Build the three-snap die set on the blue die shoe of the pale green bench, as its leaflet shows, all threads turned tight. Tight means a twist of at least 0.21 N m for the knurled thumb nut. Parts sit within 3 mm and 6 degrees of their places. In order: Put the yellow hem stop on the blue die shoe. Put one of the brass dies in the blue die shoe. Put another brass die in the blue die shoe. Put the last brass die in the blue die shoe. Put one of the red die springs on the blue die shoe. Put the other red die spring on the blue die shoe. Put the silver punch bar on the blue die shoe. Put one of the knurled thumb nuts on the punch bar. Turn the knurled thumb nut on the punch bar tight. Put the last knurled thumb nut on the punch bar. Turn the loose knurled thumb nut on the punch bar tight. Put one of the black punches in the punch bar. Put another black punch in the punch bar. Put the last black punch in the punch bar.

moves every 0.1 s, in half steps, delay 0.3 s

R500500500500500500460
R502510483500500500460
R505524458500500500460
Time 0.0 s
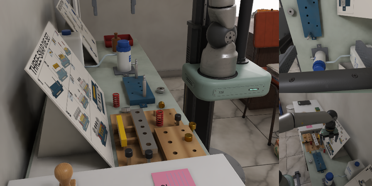C526 R479545490500600500401500483110e562481526

R506538433500500500460
R507548419500500500460
R509552410500500500487
R510552408
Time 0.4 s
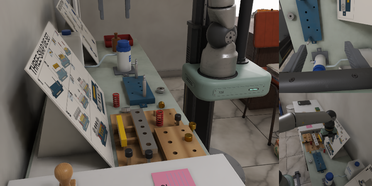C526 R480550482500600500401500483041e559482524

R510552408
R508554408
R508552408
R510552408
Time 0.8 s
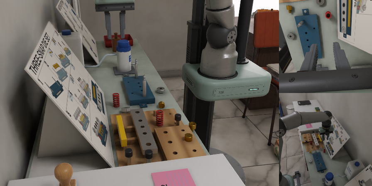C526 R481560464500600500401500483028e554484518

R510552408
R508554408
R508554408
R509552410
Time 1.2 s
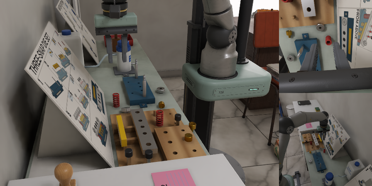C526 R483572444500600500401500483028e546489507

R509554412
R508562414
R506564435
R504562462e481532471
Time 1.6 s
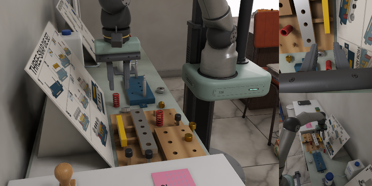C526 R485583424500600501401500483028e540498493

R500542484e485518489
R499518496
hold
hold
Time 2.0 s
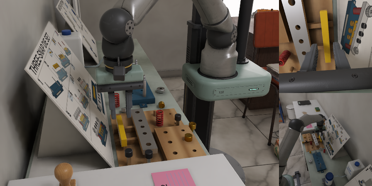C526 R486597412500600501401500483028e535508482

R500504500
R500526500
R498544500
R498540500
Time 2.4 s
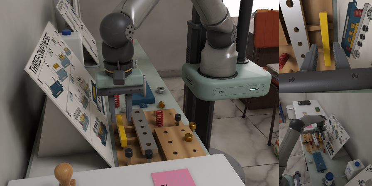C526 R486598412500600500401500483028e534509482

R500522500
R500508500
hold
R500500500500498500472
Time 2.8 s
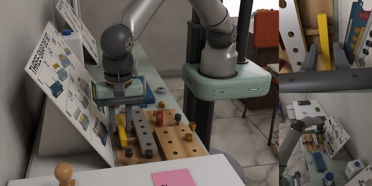C526 R486606412500600500401500483028e533511481

hold
hold
hold
hold
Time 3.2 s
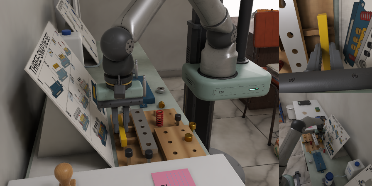C526 R486606412500600500402500482013e532511480

hold
R500478500
R499456506
R502450538
R504460575
R505472597
R505488605
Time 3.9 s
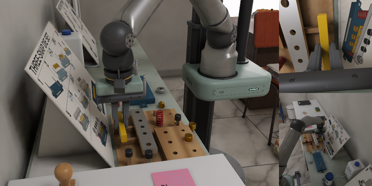C526 R486601412500600500402500482013e533509482

R506498609
R506498609
R505498607
R505498607
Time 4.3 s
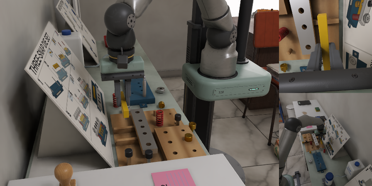C526 R487595435500600500402500482013e540495499

R506498609
R504498610
R503502608
R506508601
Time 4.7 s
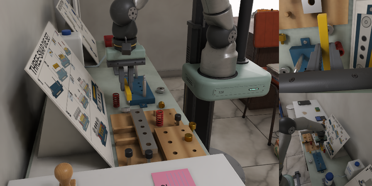C526 R489595455500600500402500482013e545489508

R504526575
R501540543
R500530518
hold
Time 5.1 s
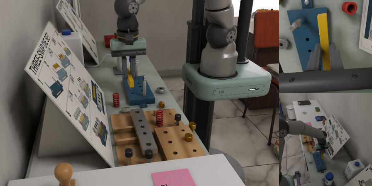C526 R490596479500600500402500482013e552484519

hold
hold
R500506498
R500512498
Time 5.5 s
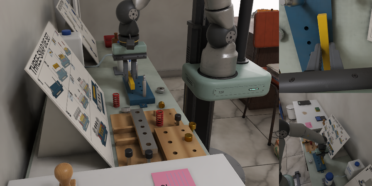C526 R490601485500600500402500482013e550485519

R500516500
R500516500
R500516500
R500514500
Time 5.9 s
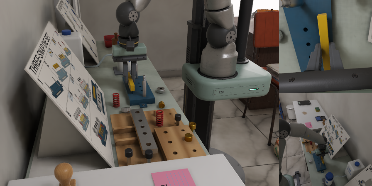C526 R490603485500600500402500482013e549485519

R500508500
hold
hold
R500504500500500500510
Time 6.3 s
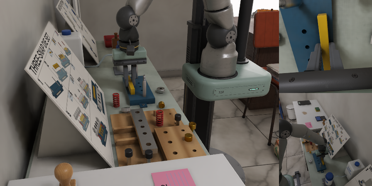C526 R490606485500600500402500482013e547486518

R500504500500500500509
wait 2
R500488500
R500468500502502502500
R503444497509504502500
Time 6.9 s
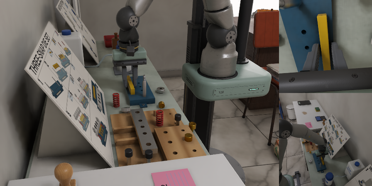C526 R490607485500600500402500482022e547486517

R509424494519504504500
R520424479528506504500
R536438459529508504500
R549462442529508504512
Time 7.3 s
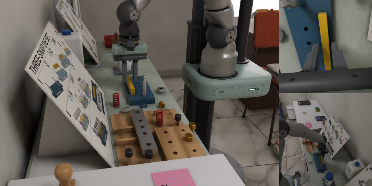C526 R490600484499600503401500484022e551484519

R559484434529508504500
R560496429531508501500e482520445
R560500429531506501500e478526437
R557512432531506501500
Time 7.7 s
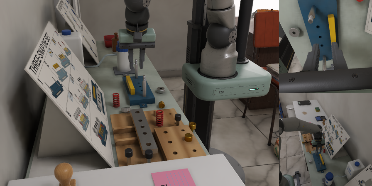C526 R497586476497597524401499489024e557483515

R554532439531508501500
R538548457525506501500
R520554479516504500500
R507542496510504500500
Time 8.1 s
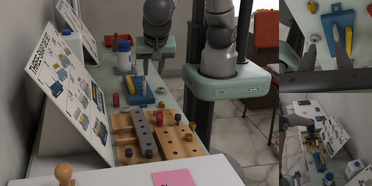C526 R512587459497587549400500495034e552492496

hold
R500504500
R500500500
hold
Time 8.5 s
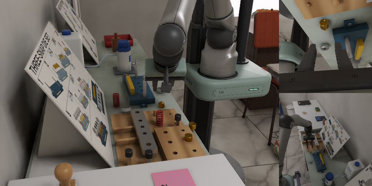C526 R516597455499581559400500498034e549497488

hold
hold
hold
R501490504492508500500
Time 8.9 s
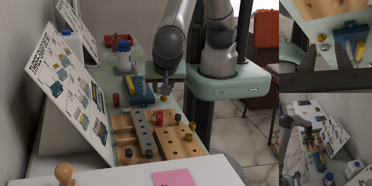C526 R516597455499581559400500498034e548497487

R504482507484518501500
R505482513478522503500
R504488518478522501500
R503492522478522503500
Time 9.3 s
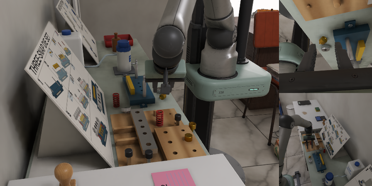C526 R516596455500582557400500500034e549496489

R503496522478522503500
R505496521479522505500
R503498524479522505500
R503498524479522507500
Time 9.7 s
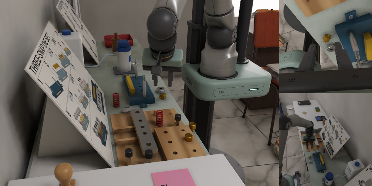C526 R517594459507591542401499517034e552490499

R501500522479522507500
R501502522479522509500
R501504522481522508500
R501506522482522510500
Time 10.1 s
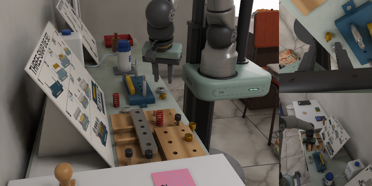C526 R518593464509596525406500534034e558485509

R500512518482522510500
R499520513484518510500
R499526506489514506500
R500518502495508503500
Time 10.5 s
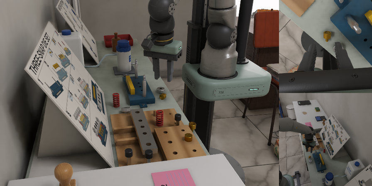C526 R518594469505599509413500549034e564482518

R500506500
hold
hold
R500528500
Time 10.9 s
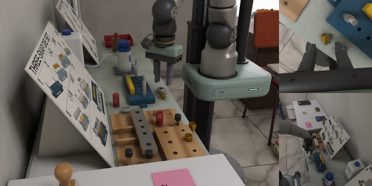C526 R518598471500600500419500558034e566481520

R500554500
R500558498
R500546500
R500530500
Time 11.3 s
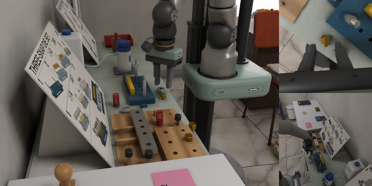C526 R518603471500600500419500558034e564481519

R500516500
hold
hold
R500500500498500500466
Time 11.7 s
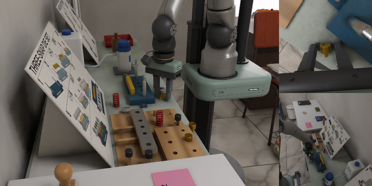C526 R518612471500600500419500558034e558484513

hold
hold
hold
hold
